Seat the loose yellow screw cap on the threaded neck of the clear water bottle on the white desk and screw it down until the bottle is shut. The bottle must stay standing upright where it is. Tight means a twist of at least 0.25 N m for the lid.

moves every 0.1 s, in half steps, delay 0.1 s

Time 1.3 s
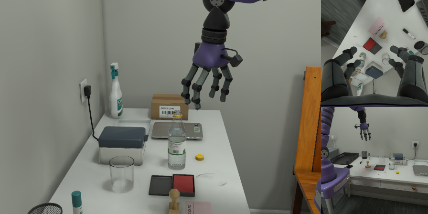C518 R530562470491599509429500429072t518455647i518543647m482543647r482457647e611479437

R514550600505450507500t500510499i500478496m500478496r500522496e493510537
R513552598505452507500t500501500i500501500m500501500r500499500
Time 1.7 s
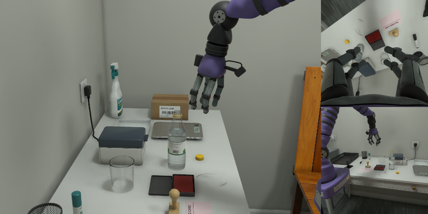C518 R532573490484598507456499410059t518459647i518534646m482534646r482466646e610482444

R515560596503450509500
R514562594503450509500
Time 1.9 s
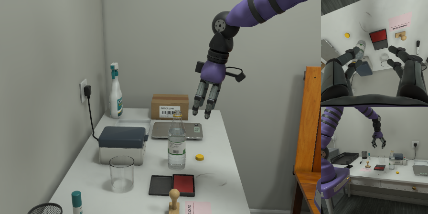C518 R534580501480598505474500403067t518458647i518541647m482541647r482459647e609484451

R514566592503450509500
R512570590501450508500
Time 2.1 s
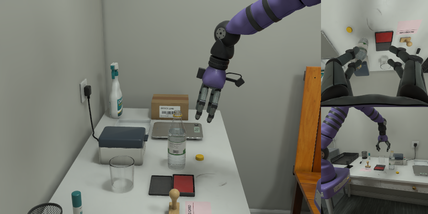C518 R535587511476597501493500400068t518458647i518542647m482542647r482458647e609489461

R511574587500450510500
R511578585498450510500
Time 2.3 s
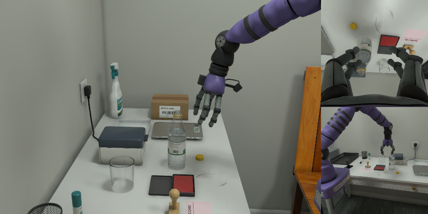C518 R537597523473596495517500402068t518458647i518542647m482542647r482458647e610499477

R510584581499462506500
R505594576499478504500e505600584
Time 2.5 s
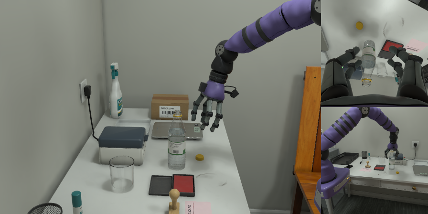C518 R538606532472595490533499405068t518458647i518542647m482542647r482458647e610510488

R499592561502490502500e506594568
R498584544
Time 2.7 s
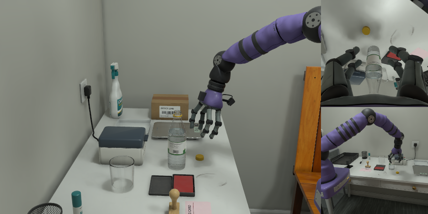C518 R538614538472595488537499407068t518458647i518542647m482542647r482458647e610516493

R492566523
R492548509
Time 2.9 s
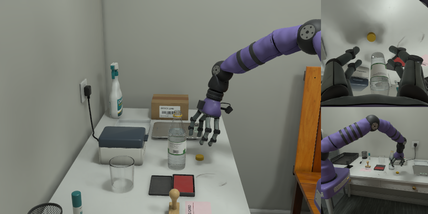C518 R538623542472595488537500407068t518458647i518542647m482542647r482458647e610525498

R496528501
R498510500
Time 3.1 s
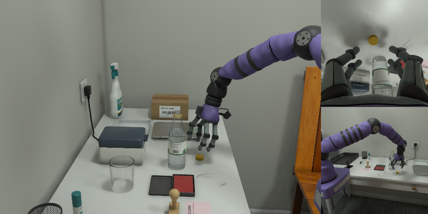C518 R537628543472595489537500407068t518458647i518542647m482542647r482458647e608530500

hold
hold
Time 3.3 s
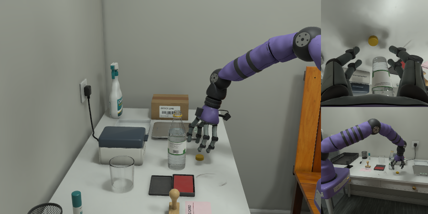C518 R537629543472595489537500407068t518458647i518542647m482542647r482458647e608530500

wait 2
R494520499t500503500i500497500m500497500r500503500
R490540498t500509500i500491500m500491500r500509500
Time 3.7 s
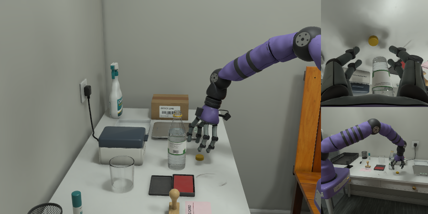C518 R537629543472595489537500407068t518458647i518542647m482542647r482458647e608530500

R490548498t500512500i500488500m500488500r500512500
R494542499t500512500i500488500m500488500r500512500
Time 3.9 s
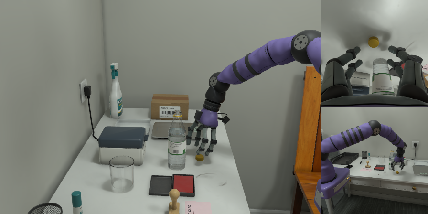C518 R535633543472595489537500407061t518462647i518539647m482539647r482461647e607533500

R498530500t500512500i500488500m500488500r500512500
R498518500t500512500i500488500m500488500r500512500
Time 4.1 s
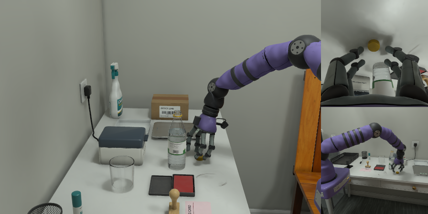C518 R535639543472595489537500407042t518472647i518530647m482530647r482470647e606538501

R500508500t500504499i500495499m500495499r500505499
Rt500513496i500480494m500481494r500519494
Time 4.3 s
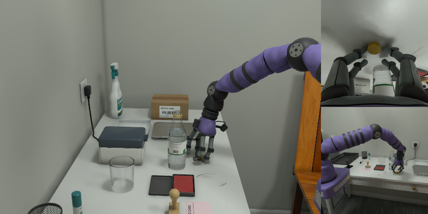C518 R535640543472595489537500407030t518479647i518524647m482523647r482477647e605538501

Rt500521491i500468486m500470486r500530486
Rt500525489i500464483m500468484r500532484
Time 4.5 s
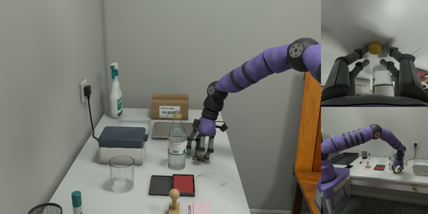C518 R534640543472595489537500407027t518479646i518523646m482519645r482481645e605538501

Ri500466484m500481490r500519490
Rt500521491i500470487m500487494r500513494
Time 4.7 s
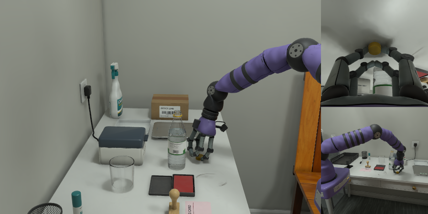C518 R534640543472595489537500407025t518480646i518521645m482505640r482495640e605538501

Rt500519492i500473489m500490496r500510496
Rt500517494i500475491m500492497r500508497
Rt500516494i500477492m500494497r500506497
Rt500515495i500479493m500495498r500505498
Rt500514496i500480494m500496499r500504499
Rt500513496i500481494m500497499r500503499
R500500498t500512496i500483495m500498499r500502499
R500482498498498500500t500511496i500484495m500500499r500500499
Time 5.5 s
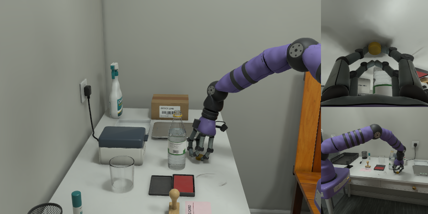C518 R534640543472595489537501407025t518480646i518521646m482506642r482494642e605538501

R500458498498496502500t500510497i500486496m500501501r500499501
R500428498500494502500t500506498i500491498m500506502r500494502
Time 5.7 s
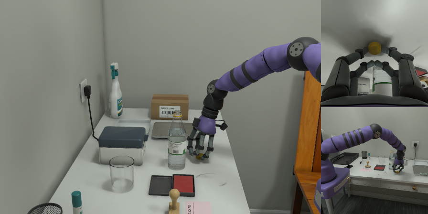C518 R534637543472595488538500407026t518480646i518522646m482507642r482493642e606538501

R501410496500492500500t500504499i500494499m500508503r500492503
R495396495500490500500
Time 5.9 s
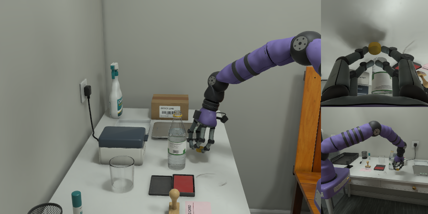C518 R535628543471595488540500408026t518480647i518522647m482510643r482490643e607533501

R493390495500490500500i500492498
R491388492500490500500t500505498
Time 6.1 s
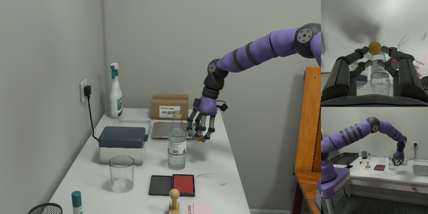C518 R534613542472595487544501410027t518480647i518523647m482515645r482485645e609525497

R488390490498488500500t500507498i500490497m500498499r500502499
R480392486498488500500t500506498i500491498m500499500r500501500
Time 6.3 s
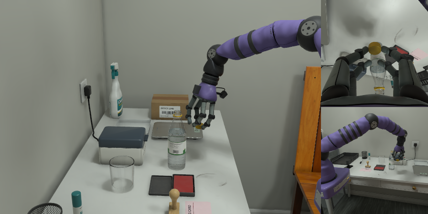C518 R533604541472595486547501412027t518480647i518523647m482515645r482485645e609523496

R471396479500490500500t500507498i500489497m500497499r500503499
R453414465500490500500t500508497i500487496m500496499r500504499
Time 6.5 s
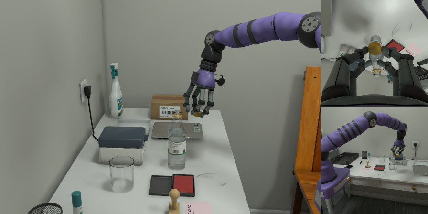C518 R530592539473595484551500414027t518480647i518522647m482514644r482486644e608520494

R435436456500490500500t500507498i500489497m500498500r500502500
R431472455498492498500t500508497i499488496m500498499r500502499
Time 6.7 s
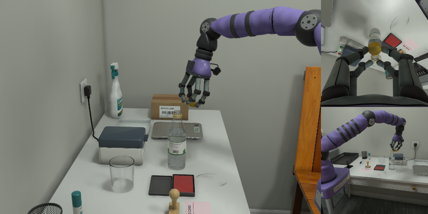C518 R525583535473595484554501416026t518480646i518522647m482511644r482489644e605518491

R441498457498494498500t500505499i499492498m500503501r500497501
R455508468500494500500
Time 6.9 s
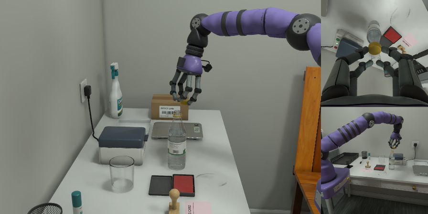C518 R517581530475595482556499417026t518480646i518522647m482511644r482489644e599520489

R469508478m500504501r500496501
R486504489i499493498
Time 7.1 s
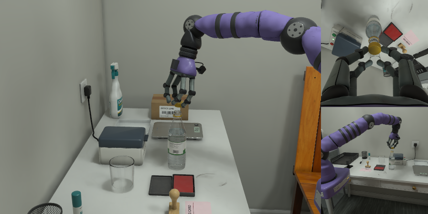C518 R513582527475595482558500419027t518479647i518522647m482513644r482487644e595523487

R496502497i499493498
R500500500i499493498
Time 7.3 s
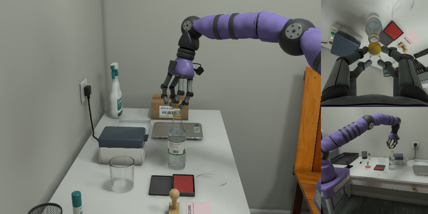C518 R512582526475595482558500419027t518479647i518522647m482515645r482485645e593524487

hold
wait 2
R504512503
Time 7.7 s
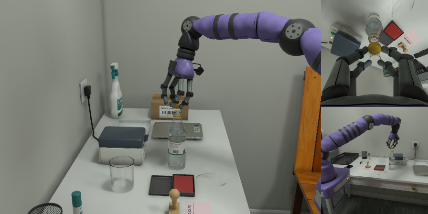C518 R512583526475595482558500419027t518480647i518522647m482515645r482485645e593524487

R507522507
R505520507i499492498m500499500r500501500
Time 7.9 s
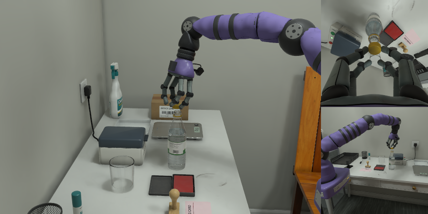C518 R512585526475595482558500419027t518480647i518522647m482515645r482485645e594524488

R502512502
R502510498
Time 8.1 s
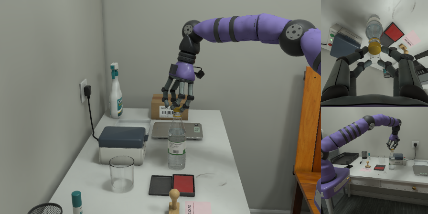C518 R512587527475595482558500419027t518480647i518522647m482515645r482485645e594524488

R502512500
R500512500
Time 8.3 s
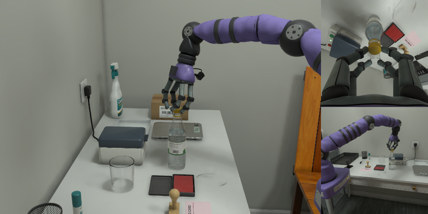C518 R513587527475595482558500419027t518480647i518522647m482514645r482486645e594524488

R500512500
R500510500
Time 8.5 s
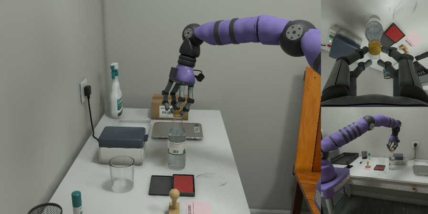C518 R512589527475595482558500419027t518480647i518522647m482514645r482486645e594524488

Rt501506498i499491498m500499500r500501500
Rt501507497i499490497m500498499r500502499
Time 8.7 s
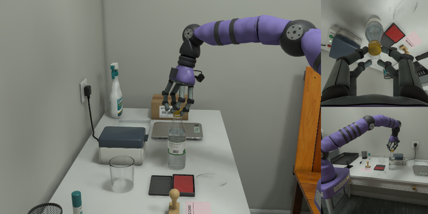C518 R512589527475595482558500419026t518480647i518522647m482514645r482486645e594525488

Rt500508498i499488497m500496499r500504499
R502508500500502500500t500511496i499484495m500493497r500507497
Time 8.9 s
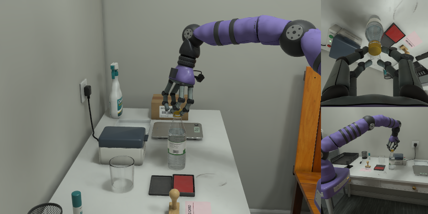C518 R512589527475595482558500419026t519480646i518522647m482513645r482487645e594525488

R502512502500514500500t500517493i499474490m500485493r500515493
R499516504500530500500t500522491i499468486m500481490r500519490
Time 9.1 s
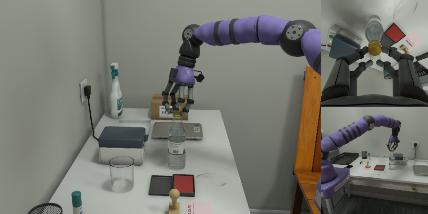C518 R512589527474595483556500417025t518480646i518522646m482509643r482491643e595523488

R499514504498548500500i499469486m500486492r500514492
R501514506498562500500t501519492i499471488m500489494r500511494
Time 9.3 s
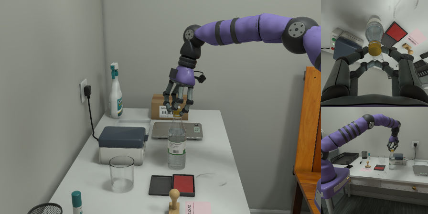C518 R512589527473595486549501413025t518481646i518521646m482506641r482494641e596522488

R501514506500568500500t501519492i499471488m500489495r500511495
R501514506500568500500i499472488
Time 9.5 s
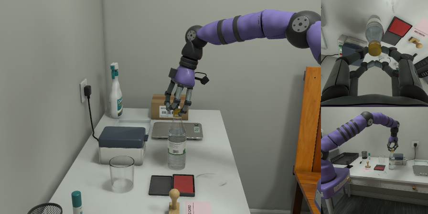C518 R512590528470595492527500404024t518481646i518521646m482505641r482495641e597517486

R503514507498568500500t500520492i499471488m500488494r500512494
R503514507498570500500e481474460
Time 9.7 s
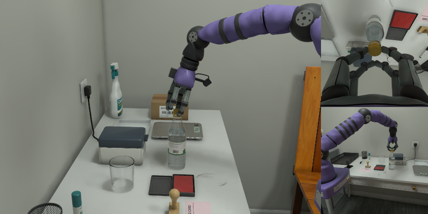C518 R512590529469595500502501400024t518481646i518521646m482506641r482494641e598513482

R503514507500570500500
R505512507500570500500
